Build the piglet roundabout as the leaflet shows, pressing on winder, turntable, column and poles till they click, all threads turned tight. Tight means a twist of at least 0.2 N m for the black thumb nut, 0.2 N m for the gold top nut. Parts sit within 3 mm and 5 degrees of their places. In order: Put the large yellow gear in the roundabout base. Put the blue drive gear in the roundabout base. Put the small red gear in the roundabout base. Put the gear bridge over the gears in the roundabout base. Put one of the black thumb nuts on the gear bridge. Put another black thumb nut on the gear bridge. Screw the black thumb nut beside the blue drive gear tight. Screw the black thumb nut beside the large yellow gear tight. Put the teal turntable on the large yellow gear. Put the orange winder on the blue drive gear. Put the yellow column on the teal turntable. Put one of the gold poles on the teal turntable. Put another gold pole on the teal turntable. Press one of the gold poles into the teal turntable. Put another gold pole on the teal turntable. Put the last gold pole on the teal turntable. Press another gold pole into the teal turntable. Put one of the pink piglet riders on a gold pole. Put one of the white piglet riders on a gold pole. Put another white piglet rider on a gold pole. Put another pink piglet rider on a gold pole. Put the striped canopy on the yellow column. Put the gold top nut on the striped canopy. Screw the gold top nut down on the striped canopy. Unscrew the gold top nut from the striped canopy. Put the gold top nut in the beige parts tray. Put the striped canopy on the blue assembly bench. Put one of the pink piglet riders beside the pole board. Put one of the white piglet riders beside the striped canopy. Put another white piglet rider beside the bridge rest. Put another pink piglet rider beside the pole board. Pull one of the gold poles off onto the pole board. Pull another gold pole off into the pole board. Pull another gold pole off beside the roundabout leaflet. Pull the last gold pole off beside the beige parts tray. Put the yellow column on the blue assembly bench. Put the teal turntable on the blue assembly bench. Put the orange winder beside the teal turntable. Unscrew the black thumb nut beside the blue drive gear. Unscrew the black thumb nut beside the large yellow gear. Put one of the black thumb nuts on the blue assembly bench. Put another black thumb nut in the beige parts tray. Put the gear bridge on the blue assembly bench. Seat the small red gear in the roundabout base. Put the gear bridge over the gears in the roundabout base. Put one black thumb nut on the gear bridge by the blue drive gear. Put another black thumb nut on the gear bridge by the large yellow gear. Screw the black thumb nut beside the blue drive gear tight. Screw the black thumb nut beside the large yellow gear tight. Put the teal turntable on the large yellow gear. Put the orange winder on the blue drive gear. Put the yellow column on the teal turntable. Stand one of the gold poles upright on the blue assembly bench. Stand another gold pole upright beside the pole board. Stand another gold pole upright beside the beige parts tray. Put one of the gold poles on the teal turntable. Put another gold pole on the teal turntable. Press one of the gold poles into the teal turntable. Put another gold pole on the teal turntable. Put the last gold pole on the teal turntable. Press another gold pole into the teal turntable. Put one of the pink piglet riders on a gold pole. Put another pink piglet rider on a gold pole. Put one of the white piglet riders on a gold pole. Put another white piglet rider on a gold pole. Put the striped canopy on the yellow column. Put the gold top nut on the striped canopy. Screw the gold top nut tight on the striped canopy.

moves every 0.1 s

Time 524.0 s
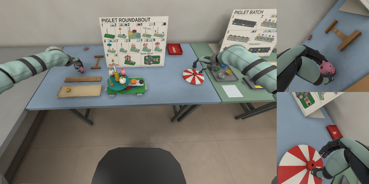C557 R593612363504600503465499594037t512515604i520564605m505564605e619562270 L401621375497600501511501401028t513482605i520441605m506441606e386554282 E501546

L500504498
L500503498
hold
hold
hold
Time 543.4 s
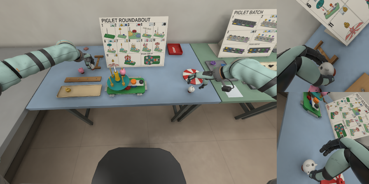C557 R579611333502600503422499563050t512508604i520570605m506571605e629559253 L422614374501600499497499400028t512484604i520443605m506443605e390554285 E501546

L494510502
hold
hold
L500498499501500500500
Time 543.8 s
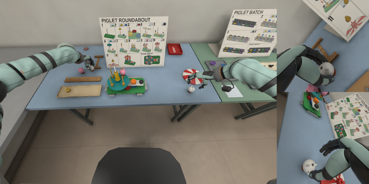C557 R579611333502600503422499563050t512508604i520570605m506571605e629559253 L420617375500600499497499400028t512484604i520443605m506443605e390555286 E501546

L500499499
hold
hold
hold
L501498499
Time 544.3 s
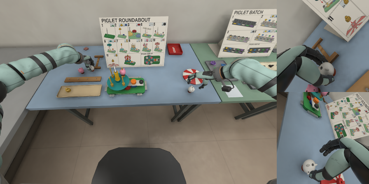C557 R579611333502600503422499563050t512508604i520570605m506571605e629559253 L420617375500600500497500400028t512484604i520443605m506443605e390556285 E501546

hold
hold
hold
L500504498500499500500e504500504
L500509498
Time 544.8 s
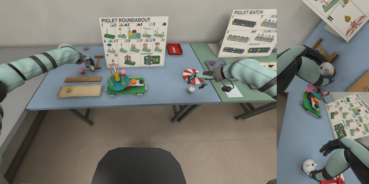C557 R579611333502600503422499563050t512508604i520570605m506571605e629559253 L420619375500600499498499400028t512484604i520443605m506443605e391555286 E501546

L500509499500499501500
L500507499
L500504499
L500503499
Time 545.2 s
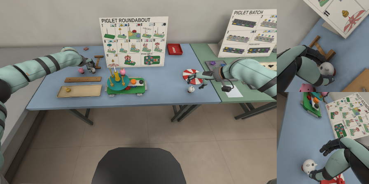C557 R579611333502600503422499563050t512508604i520570605m506571605e628559253 L420622375500600499499499400028t512484604i520443605m506443605e392557286 E501546

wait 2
Lt501493499i499503499m500503499
Lt500498500i500501500m500501500
Lt500501500i500499500m500499500
Lt500501500i500499500m500499500
Lt500502500i500498500m500498500
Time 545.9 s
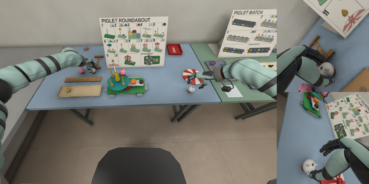C557 R579611333502600503422499563050t512508604i520570605m506571605e628559253 L420623376499600499499499400031t512485605i520442605m506442605e392557287 E501546

Lt500502500i500497500m500497500
L500498498t500505500i500493500m500493500
Lt500508500i500489500m500488500
L500498499t500505500
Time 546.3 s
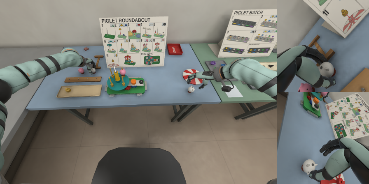C557 R579611333502600503422499563050t512508604i520570605m506571605e628559253 L420623375499600499499499400045t512491605i520433605m506433606e392557286 E501546

hold
hold
Li500499500
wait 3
L500497499
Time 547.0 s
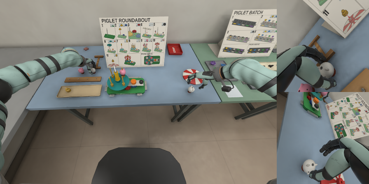C557 R579611333502600503422499563050t512508604i520570605m506571605e628559253 L420623375499600499499499400050t512492605i520430605m506429605e392557286 E501546

L500495499
L500484499
L501472499
L504463498
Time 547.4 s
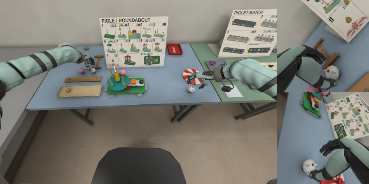C557 R579611333502600503422499563050t512508604i520570605m506571605e629559253 L421615375499600500499500400050t512492605i520430605m506429605e391554286 E501546

L510459498
L523464497499501500500
L536470496499503500500
L543472496500503500500
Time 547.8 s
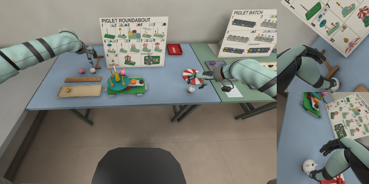C557 R579611333502600503422499563050t512508604i520570605m506571605e629559253 L433600375499600499496499400050t512492605i520430605m506429605e392548288 E501546

L545473496500502499500
L546475496500503499500e520488515
L545475496500503500500
L545476493500503500500
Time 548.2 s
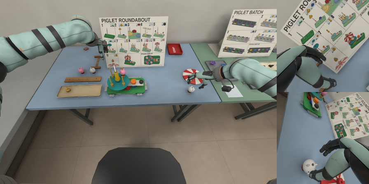C557 R579611333502600503422499563050t512508604i520570605m506571605e628559253 L453589373500600499492499400050t512492605i520430605m506429605e399542293 E501546

L544478490500503500500
L541487481500503500500
L538496470500503499500
L531504462500503499500
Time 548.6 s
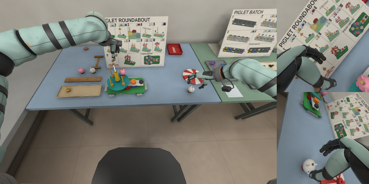C557 R579611333502600503422499563050t512508604i520570605m506571605e628559253 L471585363500600500488500401050t512492605i520430605m506429605e405539297 E501546

L524511460500503500500
L516514468500503500500
L510514479
L504510489
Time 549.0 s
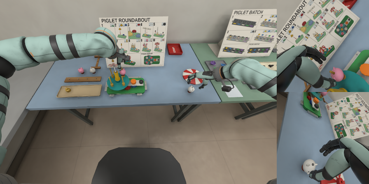C557 R579611333502600503422499563050t512508604i520570605m506571605e628559253 L478591351500600500485500401050t512492605i520430605m506429605e405540297 E501546

hold
hold
hold
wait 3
L498499499
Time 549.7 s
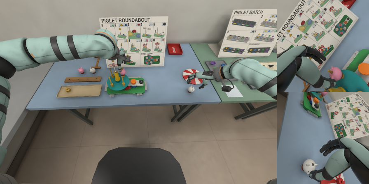C557 R579611333502600503422499563050t512508604i520570605m506571605e628559253 L477592351500600500484500401050t512492605i520430605m506429605e405541297 E501546

hold
hold
hold
L499506500
L498515501
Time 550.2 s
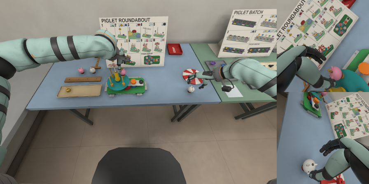C557 R579611333502600503422499563050t512508604i520570605m506571605e628559253 L477593351500600500484500401050t512492605i520430605m506429605e405542297 E501546

L498519501
L499519500
L499515499
L499510498
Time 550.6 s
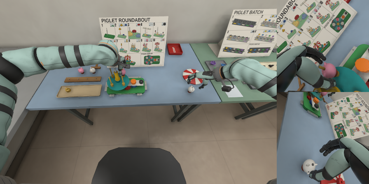C557 R579611333502600503422499563050t512508604i520570605m506571605e628559253 L477602352500600500485500401050t512492605i520430605m506429605e405547297 E501546

L499505498
hold
hold
Lt500497500i500504500m500503500
Lt500495500i500506500m500505500
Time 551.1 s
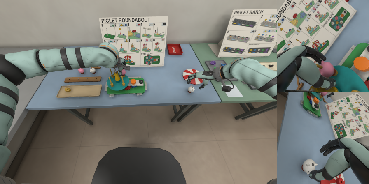C557 R579611333502600503422499563050t512508604i520570605m506571605e628559253 L477603351500600500484500401048t512491605i520431605m506430605e405548297 E501546

Lm500505500
Lt500495500i500505500m500505500
Lt500496500i500505500m500505500
Lt500496500m500506500
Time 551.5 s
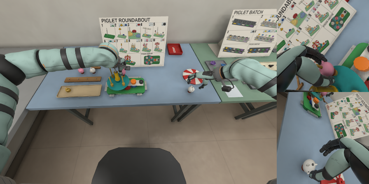C557 R579611333502600503422499563050t512508604i520570605m506571605e628559253 L477603351500600500484500401036t512486605i520438605m506437605e405548297 E501546

Lt500496500i500504500m500505500
Lt500496500i500504500m500506500
Lt500495500i500504500m500506500
Lt500500499i500502501m500501500
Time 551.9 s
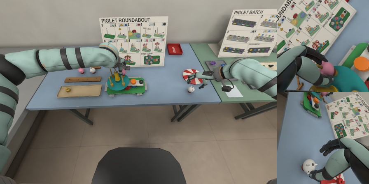C557 R579611333502600503422499563050t512508604i520570605m506571605e628559253 L477603351500600500484500401029t513483605i521441605m506442606e405548297 E501546

Lt500496499i499501500m500502499
Lt501491498i499502499m500503498
L499498499i499503499m500504498
L499493499t501491499i500504499m500505499
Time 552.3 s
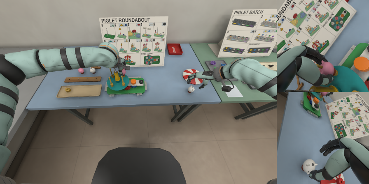C557 R579611333502600503422499563050t512508604i520570605m506571605e628559253 L477603351500600500484500401028t513482604i520441605m506442605e405548297 E501546

L499487499t500492499
L500482499
L499479499i499504499e500487500
L499477499e499486499
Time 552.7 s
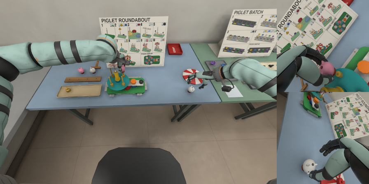C557 R579611333502600503422499563050t512508604i520570605m506571605e628559253 L477595351500600500484500401028t513482604i520442605m506442606e405543297 E501546

L499477499500500499500e499488499
L499477499
L499479499500500500500
L500486499
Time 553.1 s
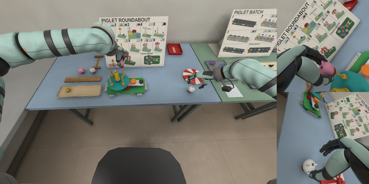C557 R579611333502600503422499563050t512508604i520570605m506571605e628559253 L477586351500600500484500401028t513482604i520442605m506442606e405538296 E501546

hold
hold
hold
L493492502
L486488506
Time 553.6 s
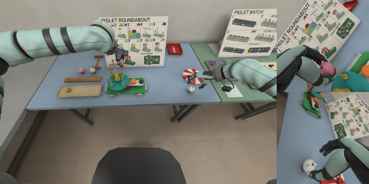C557 R579611333502600503422499563050t512508604i520570605m506571605e628559253 L476585352500600500484500401028t513482604i520442605m506442606e404537296 E501546

L473499513
L462514520500500501500
L458524522
L459528521
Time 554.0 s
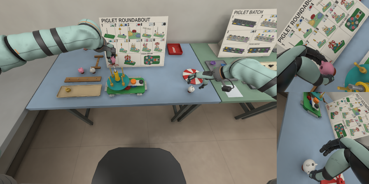C557 R579611333502600503422499563050t512508604i520570605m506571605e628559253 L462590360499600499484499401028t513482604i520442605m506442606e398541292 E501546

L462531520501500501500
L464534518
L466535517
L469535516500500501500
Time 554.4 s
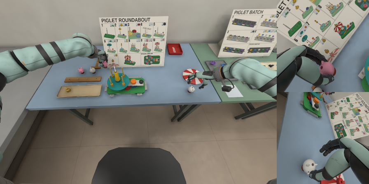C557 R579611333502600503422499563050t512508604i520570605m506571605e628559253 L446605369499600499484499401028t513482604i520442605m506442606e394549290 E501546

L477532512
L485526507
L493514503
hold
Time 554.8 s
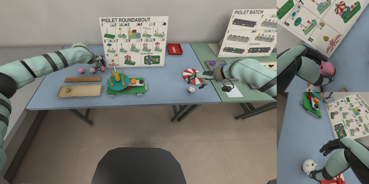C557 R579611333502600503422499563050t512508604i520570605m506571605e629559252 L438617373498600499484499401028t513482604i520442605m506442606e395556290 E501546

hold
hold
L500499499
hold
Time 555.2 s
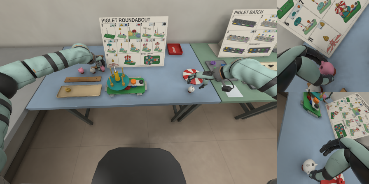C557 R579611333502600503422499563050t512508604i520570605m506571605e628559253 L438617373498600499484499401028t513482604i520442605m506442606e395556290 E501546

hold
L501498499
hold
hold
hold
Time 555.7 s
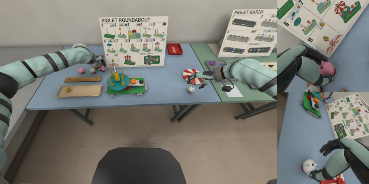C557 R579611333502600503422499563050t512508604i520570605m506571605e628559253 L439617373498600499484499401028t513482604i520442605m506442606e396556290 E501546

L500505498
L500510498e504504502
L500510499
L500506499501500501500
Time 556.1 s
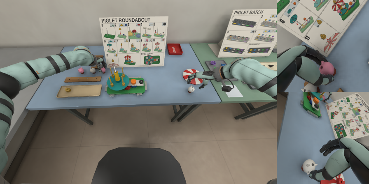C557 R579611333502600503422499563050t512508604i520570605m506571605e628559253 L439621373498600499484499401028t513482604i520442605m506442606e396557290 E501546

L500504498
L500503498500500500500
L499501499
L499500499
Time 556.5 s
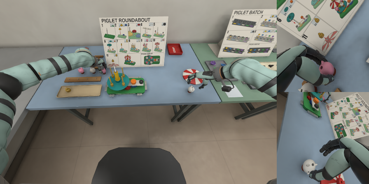C557 R579611333502600503422499563050t512508604i520570605m506571605e628559253 L439623373497600500484499401028t513482604i520442605m506442606e397558290 E501546

hold
hold
R480492502498503503500t500506500i500494500m500494500 Lt500496499i500502500m500502499
R460486505496506506500t500512500i500488500m500489500 L499499499t500499500i500499500m500500501
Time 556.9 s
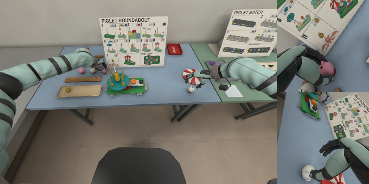C557 R573609334499600501425498566045t513510604i520568605m506568605e627560255 L439623374497600500484499401028t513483604i520441605m506442606e396558291 E501546

R453483506495507507500t500504500i499498500m500499500 Lt500501500m500499500
R452483505495507507500t501508499i499497500m500497499 Lt500502500i500498500m500498500
R452482505495508507500t500502500i500497500m500496500 L500498499t500502500i500498500m500498499
R453482505495508508500t500503500m500495500 L500495499t500503500i500497500m500497500
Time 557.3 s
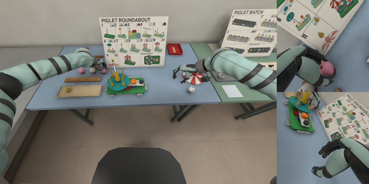C557 R551602336488599494433497574031t513518604i520562605m506562605e622561265 L439623373497600500484499401033t512485604i520439605m506440605e397558290 E501546

R453483505495507508500t500502500i500496500m500496500 L500483499t500508500i500492500m500490500
R453484505495507508500t500503500i500499500m500499500 L501471496500499499500i500491500m500489500
R453483505495508508500t500501500i500499500m500498500 L506466486500497497500m500492500
R453483505495508508500t500502500i500499500 L510466474501494494500i500496500
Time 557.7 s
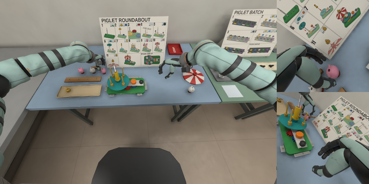C557 R530595339476596488442496582027t513520604i520559605m506559605e613562277 L441611369500600500487500401049t512492604i520431605m506429606e394553288 E501546

R453483504495508508500t500506499i500496499m500496499 L513470463501490490500
R453483504496507508500t499500500i500499500m499500500 L515474456500488488500
R453484505496507508500t500499500i500501500m500501500 L516476453500488488500
R454484506495508508500 L517476453500488488500e485485483
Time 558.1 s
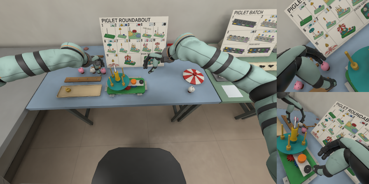C557 R509588342463591484452496588025t513521604i520558605m505559605e600562288 L448600351517598504506503400050t512492604i520430605m506429606e384546280 E501546

R454484505495508507500 L517477453499488488500
R454483505496508508500 L516478455500488488500
R454484505496508508500 L515486464500490490500
R455485504496507508500 L513495474499494493500
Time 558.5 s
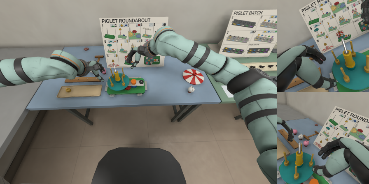C557 R488582345451585482463499593026t513520604i520559605m506559605e585561297 L455593334531595509522502402050t512492604i520429605m506429606e379542274 E501546

R462492503496506506500 L507499486499497497500
R472498501498504504500
R486500500 L502498499
R497499499500501501500
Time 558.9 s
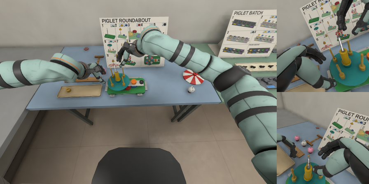C557 R477581345446582481468500595026t513520604i520559605m506559605e575561299 L456593332533594508524500403050t512492604i520429605m506429606e380542274 E501546

hold
hold
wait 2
R502498499
hold
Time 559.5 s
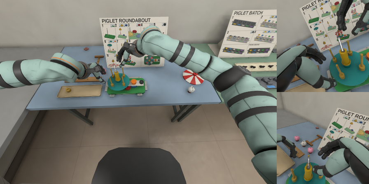C557 R477581345446582481468500595026t513520604i520559605m506559605e575561299 L456593332533594508523500403050t512492604i520429605m506429606e380542274 E501546

R502499499
hold
hold
hold
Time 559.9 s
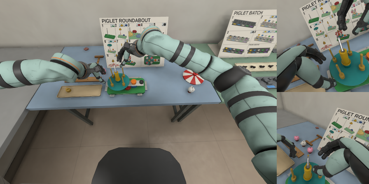C557 R478581345446582481468500595026t513520604i520559605m506559605e575562299 L456593332533594508523500403050t512492604i520429605m506429606e380542274 E501546

R495505497 L504507499500500499500t500494500i500506500m500506499
R489512495501501501500 L508516500t500489500i500511500m500511499
R488516495 L509521501t500495500i500502500m500502499
R488516495 L509522501t500499500i500501500m500501500
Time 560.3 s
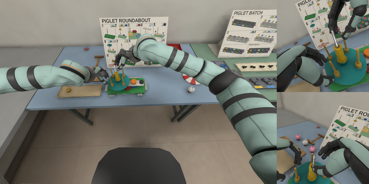C557 R473587344445582482469500595026t513520604i520559605m506559605e572565299 L459601333534594508523500403037t512485605i520436605m506436605e381547276 E501546

R491513496 L509522501t500497500i500503500m500504500
R494509496 L509521501m500504500
R498504497 L507517500t500496500m500504500
L505511500t500497500
